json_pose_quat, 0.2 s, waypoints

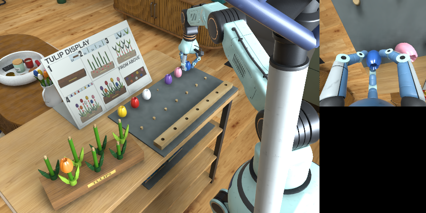R 539 -374 32, 0 0 -100, 72 70 0, 29, tips 0 -21 146, 22 12 146, -19 11 146. Base. Camera -118 590 833, 48 -55 -68, -76 -65 0
{"arm": {"position": [0.539, -0.374, 0.032], "rotation": [0.001, -0.389, -0.921, 0.002], "gripper": 0.029, "thumb": [0.000, -0.021, 0.146], "index": [0.022, 0.012, 0.146], "middle": [-0.019, 0.011, 0.146]}, "base": [0.000, 0.000, 0.000]}

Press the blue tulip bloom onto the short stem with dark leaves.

{"arm": {"gripper": 0.014, "thumb": [0.000, -0.003, 0.137], "index": [-0.001, -0.001, 0.134], "middle": [0.004, -0.002, 0.133]}}
